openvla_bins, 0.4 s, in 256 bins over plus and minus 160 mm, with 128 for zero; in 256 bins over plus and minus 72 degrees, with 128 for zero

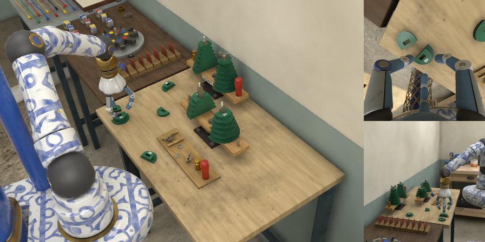R -224 -47 1563, 10 74 67, 68 44 -59, 50, tips 0 -33 146, 29 16 147, -29 17 146. Base. Camera 1040, -10 -74 -67

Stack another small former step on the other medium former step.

131 146 143 128 127 127 77 128 131 128 124 126 128 131 126 128 128 128 128
